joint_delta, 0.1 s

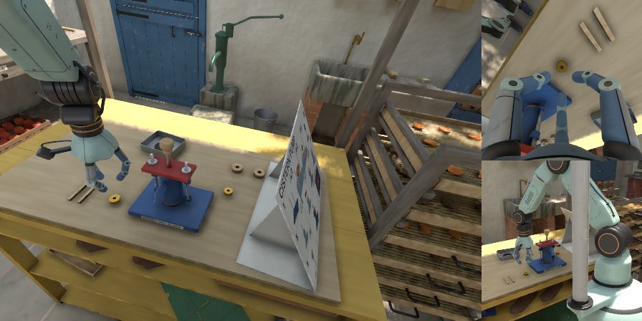R joints -22 32 110 -4 34 10, 430 177 101, 0 -1 -100, 96 26 -1, 39, tips 0 -28 147, 24 14 146, -24 14 146. Torso joints 314. Base. Camera 85 -206 547, 77 10 -63, 21 -97 11

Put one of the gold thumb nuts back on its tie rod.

R501514499499487500501t500500500i501500500m500500500 B500500500
